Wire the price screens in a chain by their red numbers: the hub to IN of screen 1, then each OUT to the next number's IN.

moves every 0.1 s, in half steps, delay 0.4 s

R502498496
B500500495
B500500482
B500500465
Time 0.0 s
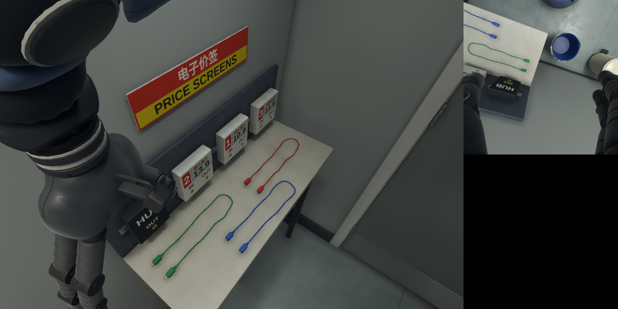C548 R464589289501600500460500408152t500408677i515590678m485590678e561482341

B500500450
B500500440
B500500435
B500500434
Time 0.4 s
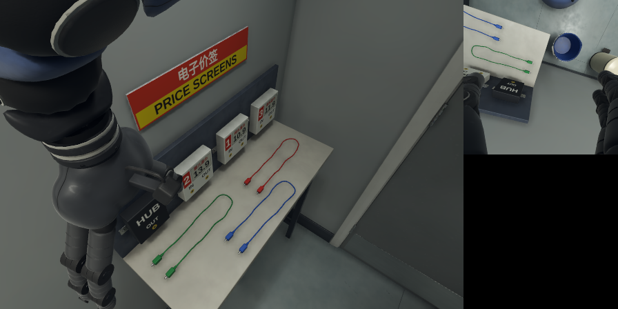C548 R468589293501600500457500410152t500408677i515590678m485590678e564482341

B500500439
B500500450
B500500465
B500500482
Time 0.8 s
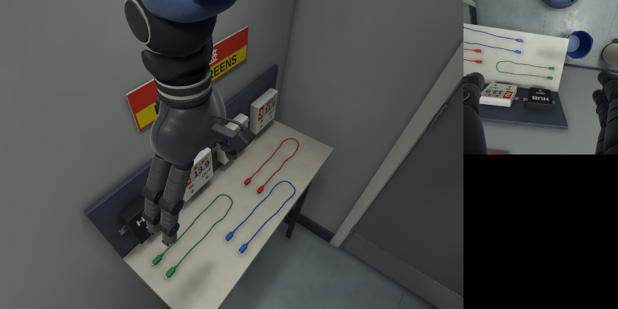C548 R489589314501600499441500419152t500408677i515590678m485590678e591482343

hold
hold
hold
hold
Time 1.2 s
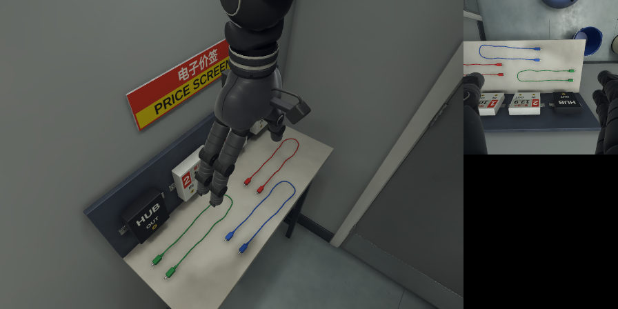C548 R506589326500600499431500428152t500408677i515590678m485590678e614482341

hold
hold
hold
hold
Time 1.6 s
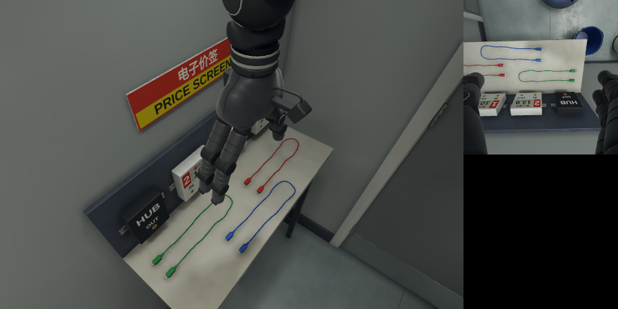C548 R506589326501600499431500428152t500408677i515590678m485590678e615482341

hold
hold
hold
hold
hold
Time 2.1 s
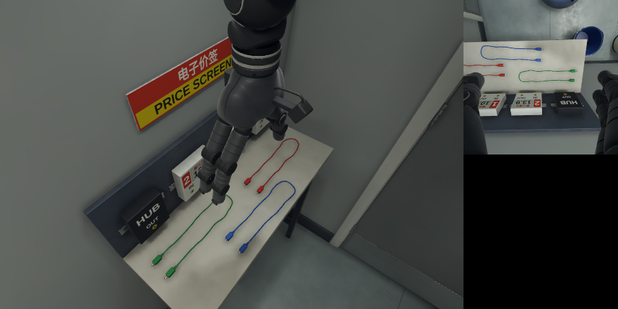C548 R506589326501600499431500428152t500408677i515590678m485590678e615482341

R492506495500492500500t500501500i500499500m500499500
R482516495500484500500t500510500i500490500m500490500
R476524494500480500500t500512500i500488500m500488500
R472530494500480500500t500511499i500489499m500489499
R472530494502480500500t500508499i500490499m500490499
R472530494502480500500t500507500i500489500m500489500
R475530492500480502500t500506500i500488500m500488500e469510506
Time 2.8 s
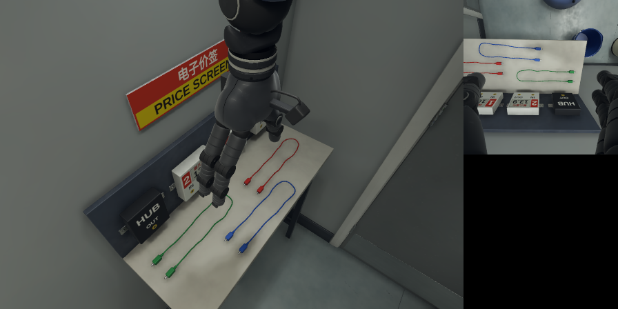C548 R505590326501600499434500425152t500409677i515589678m485589678e613482342

R475532492500480502500t500506500i500488500m500488500
R474532494500480502500t500507500i500488500m500488500
R474532494500480500500t500508500i500488500m500488500
R474532494500480500500t500509500i500488500m500488500
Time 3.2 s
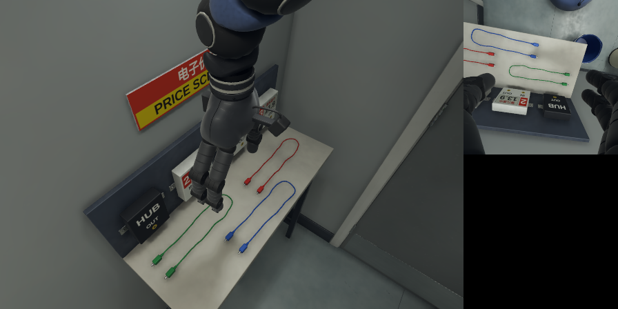C548 R499598325501600500447501415124t500425677i515571678m485571678e605484343

R474532494502482502500t500509500i500488497m500488497
R474532494502482502500t500509500i500488491m500488491
R476532494500480500500t500509500i500487485m500487485e468512503
R476534494500480500500t500509500i500488486m500488486e466512501
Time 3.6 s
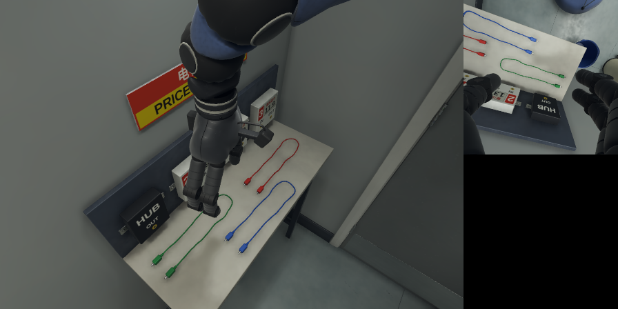C548 R493605324501600499461500408101t500433677i515556678m485556678e598486343

R476532494500480502500t500511494i500489491m500489491e469514506
R477534492500480502500t500512489i500490496m500490496
R478534494502482502500t500512485i500494499m500494499
R478534496502482500500t500513488i500495500m500495500e468534520
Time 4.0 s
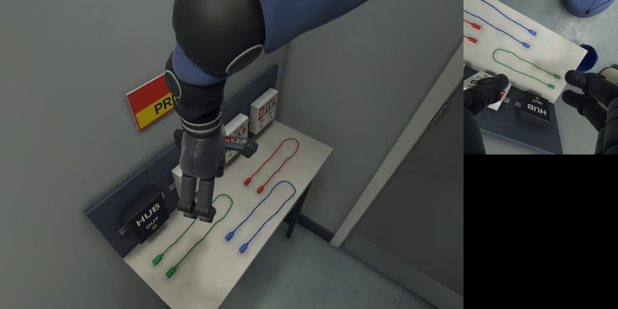C548 R487613324501600500475500403072t500444677i515539669m485539669e590488344

R478534494500480500500t500510493i500495500m500495500e470548530
R478536494500480500500t500507497i500495500m500495500e472542524
R480536494500480500500t500505499e471528512
R481534492502480502500t500505500e469520506
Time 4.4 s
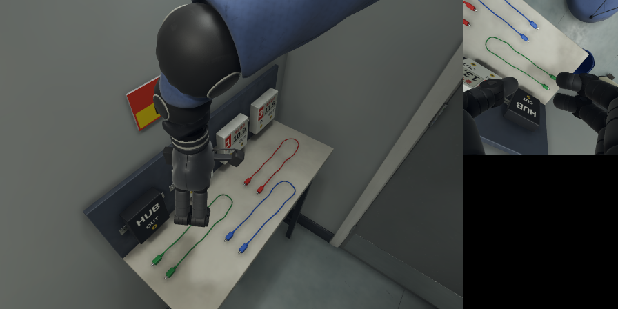C548 R482621323501600500489500401044t500460666i515527660m485527660e583491345

R481534492502480502500t500503500e472518504
R482536495500482500500t500506498i500497498m500497498e471522506
R482538497500482500500t500503500i500499500m500499500e471524506
R482536497500480502500t500504499i500497499m500497499e472522504
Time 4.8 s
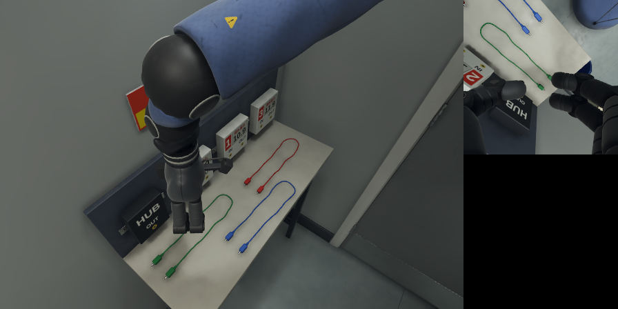C548 R478629323501600500505500400028t500471659i515522660m485522660e576498348

R482536495500480502500t500508497i500494498m500494498e471524506
R484536495500480500500t500501501i500501501m500501501e474538518
R484538495502480500500e476552526
R484540497502480502500t500496502
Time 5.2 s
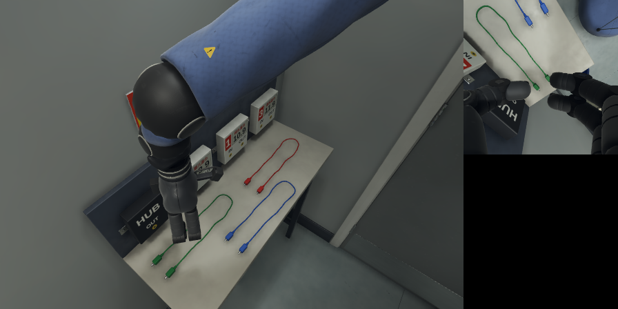C548 R474636322501600500517500401022t500476658i515520659m485520659e569502348

R486538497500482502500
R486536495500482500500i500501500m500501500
R487540493500480500500
R488540495502480500500
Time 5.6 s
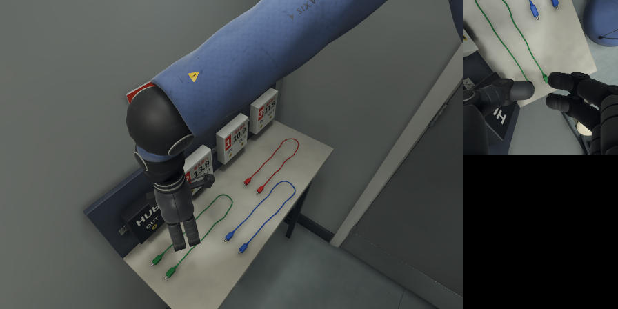C548 R470646322501600500534500406017t500479658i515519660m485519660e563509351

R490538497502480502500
R490538497500480502500e483540513
R490538497500480500500e484554523
R490542495500482500500
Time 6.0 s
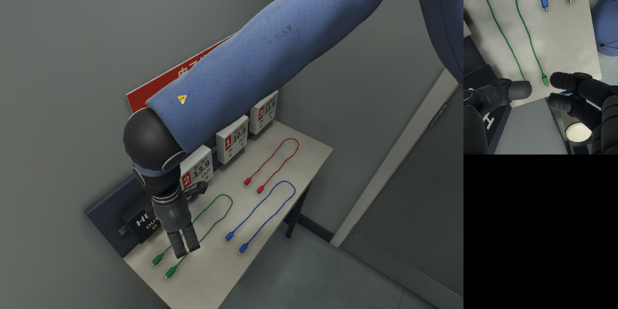C548 R467655321501600500547500412021t500477659i515521660m485521660e558515352

R490540495500482500500
R494540496502480500500
R494538496502480502500
R496534498500480502500e493540513
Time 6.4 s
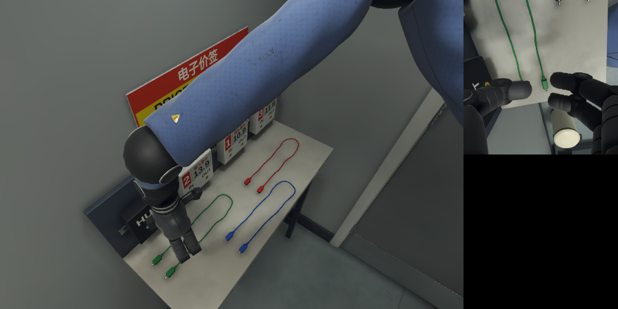C548 R465664321500600500560500420021t500477659i515521660m485521660e554522354

R498524498500482500500e500548522
R498514498500490500500e501536516
Re498516506
hold
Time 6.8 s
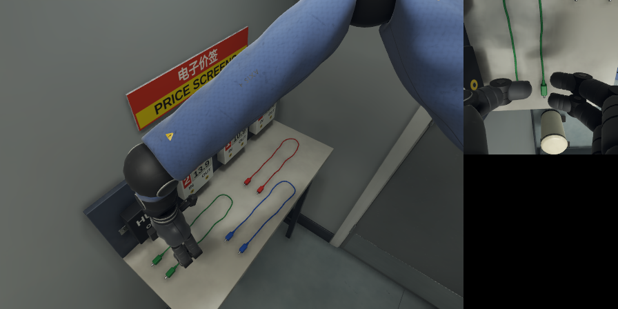C548 R463673321501600500570500428021t500477659i515521660m485521660e549528355

R500496496
hold
hold
R500496498
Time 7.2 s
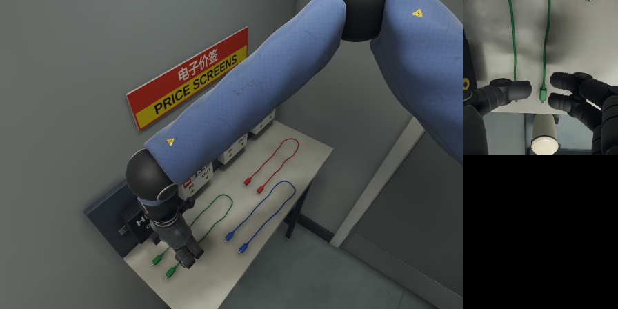C548 R462678321500600500577500436021t500477659i515521660m485521660e549534357

hold
R500496496
hold
hold
R497504488500498500500
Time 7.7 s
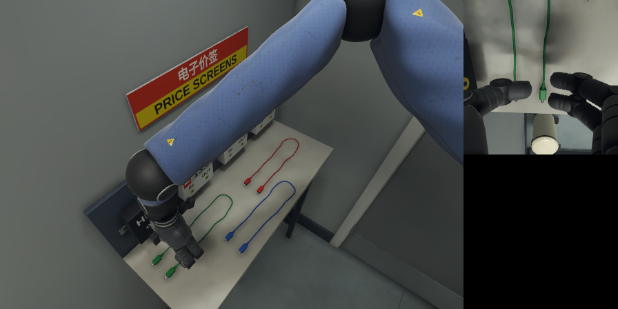C548 R463678321500600500577500436021t500477659i515521660m485521660e549534357

R492512479
R488524475
R488534473
R490542477502498500500
R493546481
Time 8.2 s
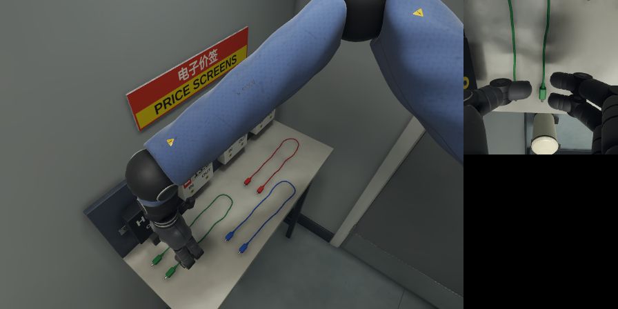C548 R462678320500600500577500436021t500477659i515521660m485521660e549535357

R495546488
R499544492500500502500e484532501
R498530494
R500514496
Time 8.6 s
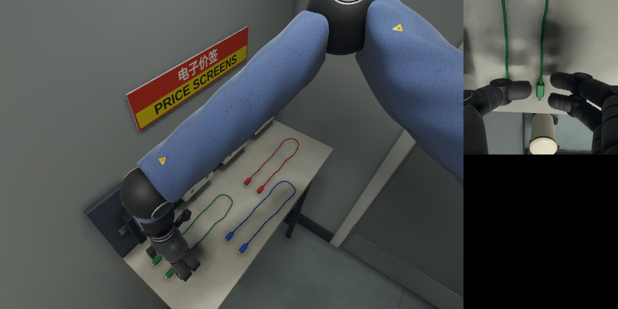C548 R460684316500600500577500437021t500477659i515521660m485521660e543540356

R500506496
R500502498
Ri500501501
Rm500501501
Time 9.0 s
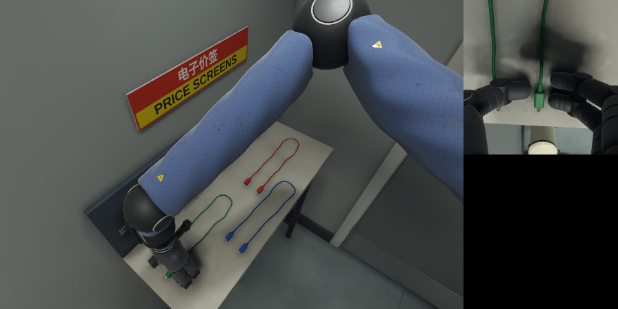C548 R459694314500600500578501437021t500477658i515521660m485521660e539545355

Rt500505500i500497501m500497501
Ri500496501m500496501
Rm500496500
Rt500503500i500495500m500495500
Rt500503500i500496500m500495500
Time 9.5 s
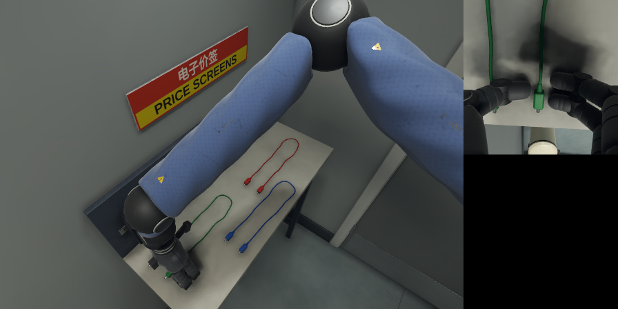C548 R459695314500600500578500437020t500478658i515520659m485520660e539546355

Rt500498500i500496500m500501500
Ri500496500
Ri500496500
Ri500496501m500501501
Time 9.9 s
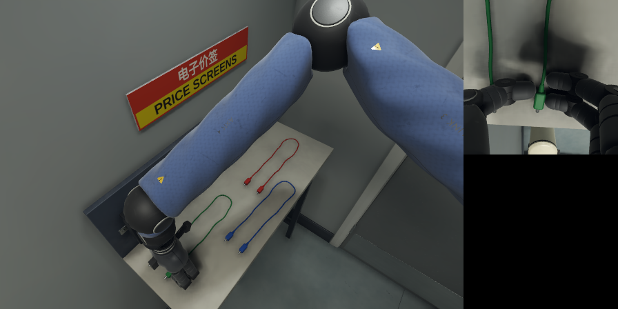C548 R459695314500600500578500437010t500483658i515515659m485516660e539546355

Ri500496501m500501501
Ri500496501
Ri500496501
Ri500496501
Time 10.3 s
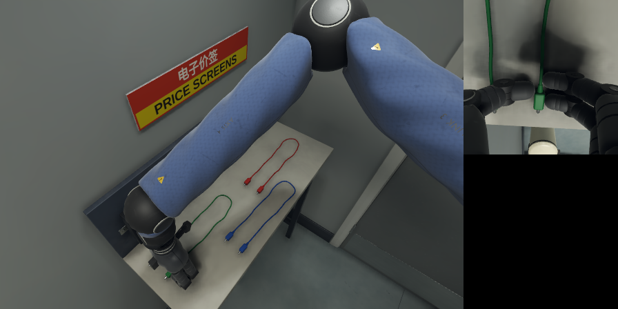C548 R459695314499600500578501437010t500481658i515511659m485516659e539546355

Ri500496501
Rt500503500i500500499m500499500
Rt500506498i500499499m500497499
Rt500509497i500497498m500495498
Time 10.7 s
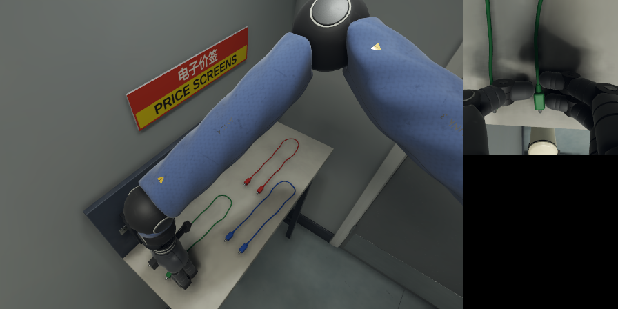C548 R459695314499600500578501437008t500480658i515507659m485516659e539546355

R502502498t500508497i500496498m500494498
R502500498i500495498
R502492498
R504482500m500494498
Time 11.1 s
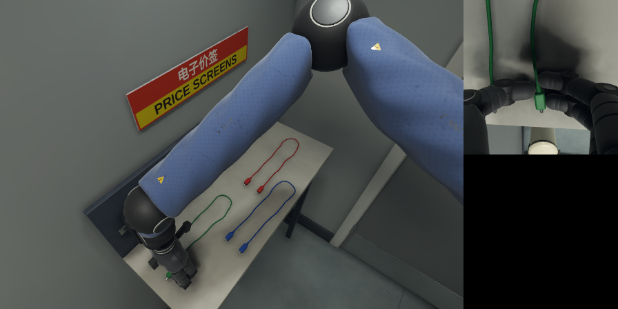C548 R459695314499600500578501437007t500482658i515506659m485516659e539546355

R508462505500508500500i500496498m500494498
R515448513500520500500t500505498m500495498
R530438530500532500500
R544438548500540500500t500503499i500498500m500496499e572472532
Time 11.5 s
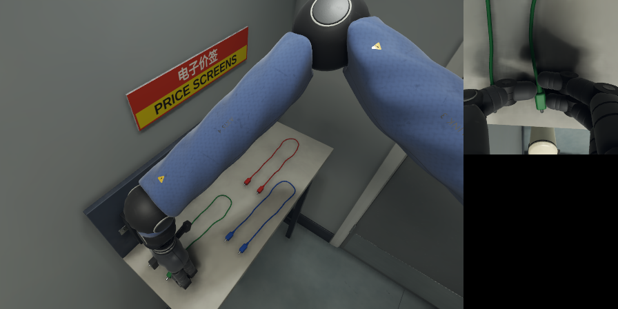C548 R459694314499600500578501437005t500484658i515505659m485516660e539546355

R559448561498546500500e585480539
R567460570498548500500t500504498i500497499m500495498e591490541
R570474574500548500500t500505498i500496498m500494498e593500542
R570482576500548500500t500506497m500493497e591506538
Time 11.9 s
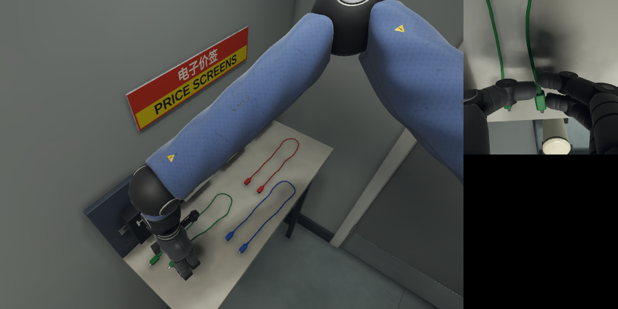C548 R464683319499600500566501424004t500484658i515504659m485516660e547541358

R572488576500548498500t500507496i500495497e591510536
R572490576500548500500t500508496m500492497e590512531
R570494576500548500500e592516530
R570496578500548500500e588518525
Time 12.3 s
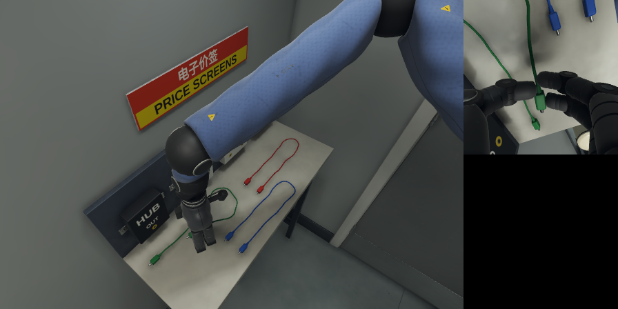C548 R478676335498600500535501406004t500484658i515504660m485516660e567537367

R570498580500548500500i500495497e587520521
R566498580502548500500e588538523
R564500581502548500500t500505497i500497498m500494497e586554523
R561502585500548498500t500505498i500497499
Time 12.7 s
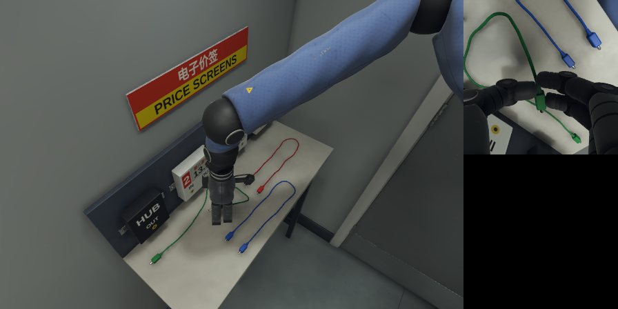C548 R494675352498600500499500400003t500484658i515504660m485516661e588539374

R551502590500546500500t500504498i500498499m500495498
R539504591502542500500t500505498i500497499
R520506580502534500500t500504498e516514503
R499506564502526500500
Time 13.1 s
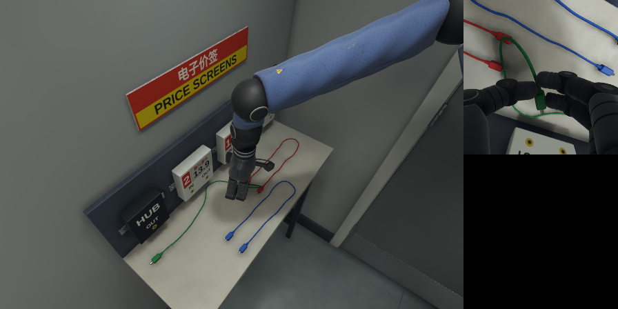C548 R508675370498600501463500407003t500484658i515504660m485516661e608546379

R484504543502514498500t500505497i500497498m500494497
R484502523t500505498m500495498
R489500509502500500500t500504498i500498499
hold
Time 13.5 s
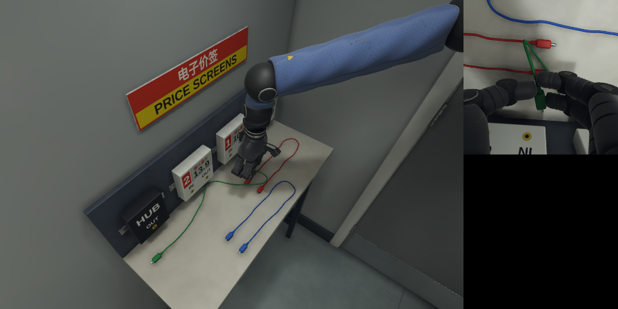C548 R515677387498600501440499420003t500484659i515504660m485516661e618551381

hold
hold
R500496496
hold
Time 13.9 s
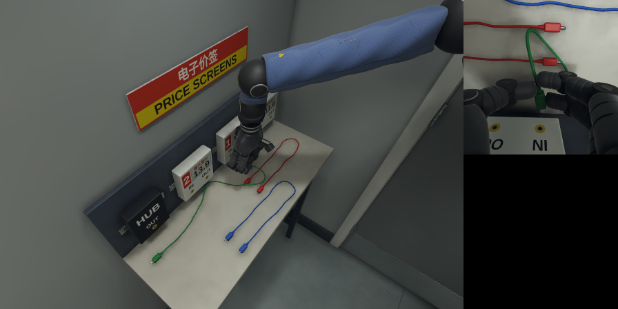C548 R512678394498600501435500424003t500484659i515504660m485516661e615552381

R500496496
R500496494
hold
hold
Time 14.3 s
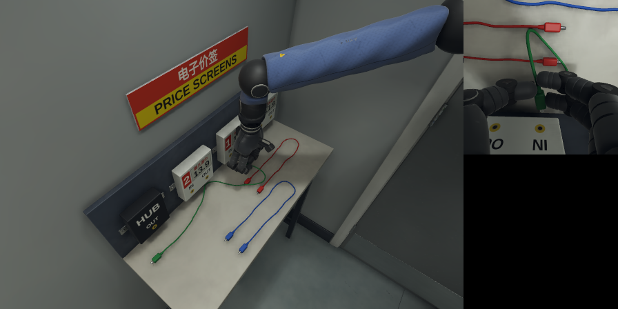C548 R512678394498600502435500424003t500484659i515504660m485516661e615552381

R500496498
hold
R496496500500504500500
R488496503500510500500
R483496507500512502500
R481496509502514502500
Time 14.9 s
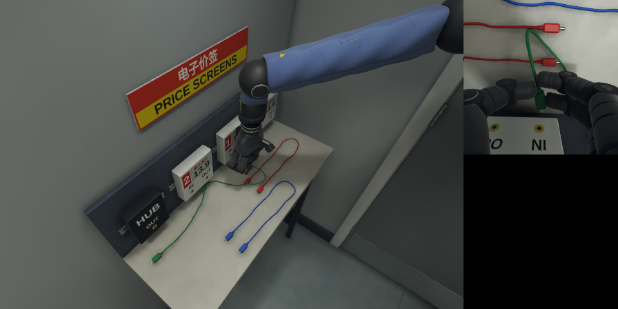C548 R512678394498600502435500424003t500484659i515504660m485516661e615552381

R481496509502516502500
R483496507500516500500
R487496507500510500500
R492496505
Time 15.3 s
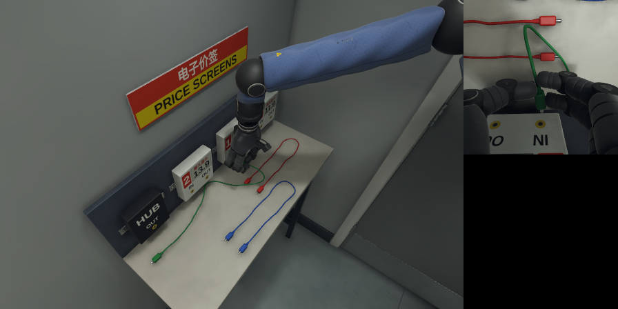C548 R510678395498600502431500428003t500484659i515504660m485516661e613552381

R494496504
R494496504
R492498503
R492498503t500505498
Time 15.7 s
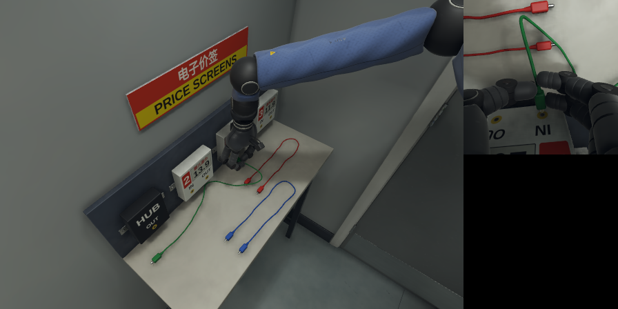C548 R506678398498600502424500436003t500484659i515504660m485516661e610553381

R494496502
Ri500497498m500494497
Rt500506497i500496498m500493497
R496496500500502500500t500507496i500496497
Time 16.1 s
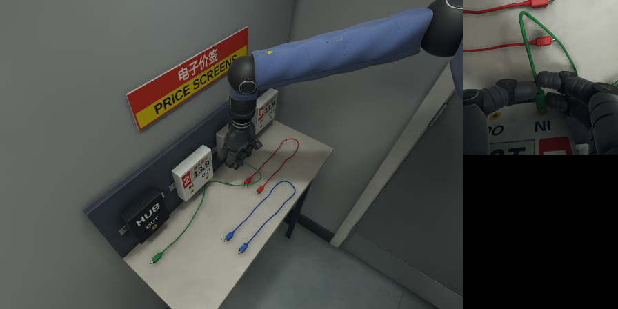C548 R505678399498600502424500435003t500484659i515504660m485516661e608553381

Rt500508496i500495497m500492496
hold
Rt500508496
R496496500502498500500t500512493i500492495m500489494
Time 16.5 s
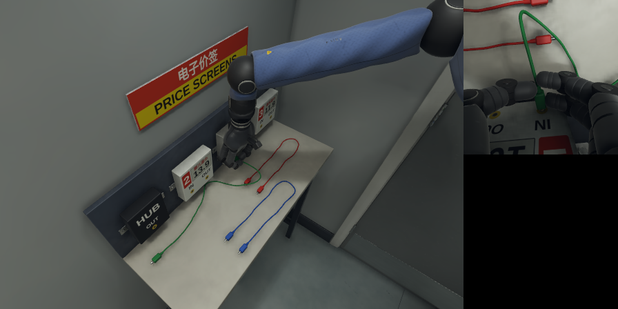C548 R505678399498600502424500436003t500484659i515503660m485516661e608554381

R494496502502496502500t500515491i500490493m500486492e494498500
R492496503500496502500i500490493
R490494505500496500500m500486493
R490496505502496500500
R490494505
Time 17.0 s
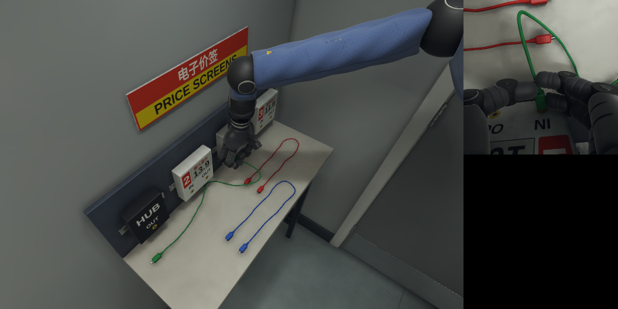C548 R505678399497600503424500435002t500485658i515503659m485515661e608554381

R489494507
R487494507
hold
R487492507
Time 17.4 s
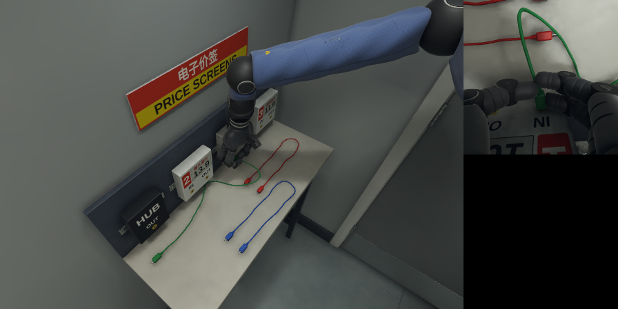C548 R504678400497600503425500434001t500485658i515502659m485515660e607553381

R490492505
R494492504
R496492500
R498492498
R500492496
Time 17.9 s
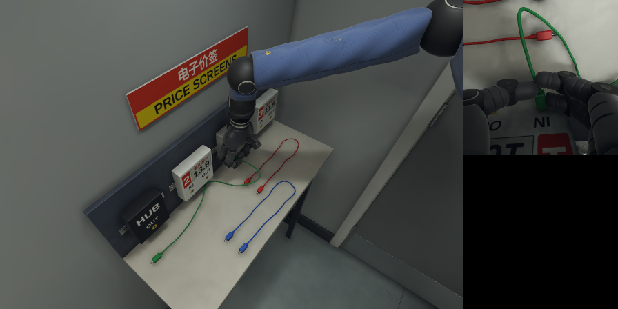C548 R504678400496600503425500434001t500485658i515502659m485515660e607553381

hold
hold
Rt500513493i500493495m500488494
Rt500505496i500503498m500495496
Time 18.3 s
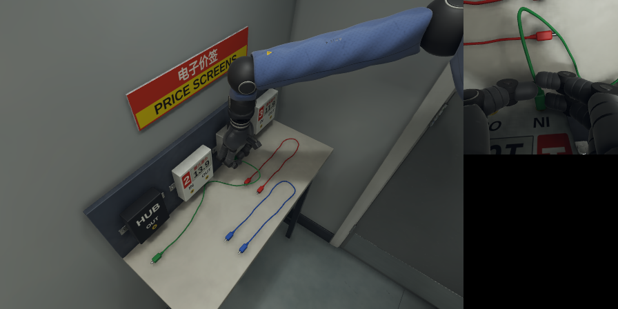C548 R504678400496600503425499434001t500485658i515502659m485515660e608553381

Rt500496500i500514501m500503499
Rt500492501i500517501m500506499
Rt500492501i500516502
Ri500508500m500504500
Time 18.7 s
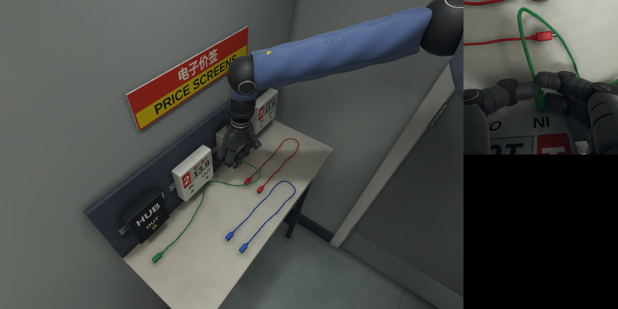C548 R504678400496600503425499434001t500485658i515502659m485515660e608553381

R500498498t500499500i500503500
Rm500500501
R504494494
R511488487
